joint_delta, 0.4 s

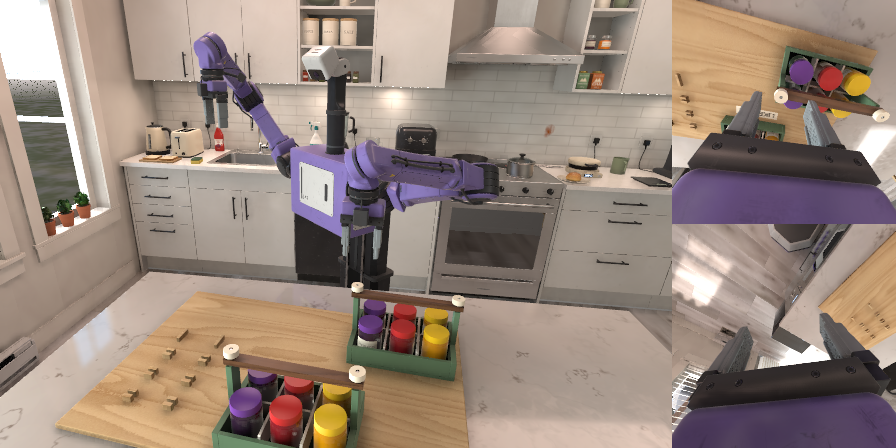R joints 160 33 63 84 24 -148 107, 386 -174 1402, 0 0 -100, 0 100 0, 94. L joints 58 117 144 126 72 125 -164, 304 436 1173, 0 0 -100, -66 75 0, 60. Torso joints 808. Base. Camera 867 1063 1564, -57 -74 -36, -79 61 2

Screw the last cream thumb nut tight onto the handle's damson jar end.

R500501500500500500500500 L608437537505351768470500 B500500500
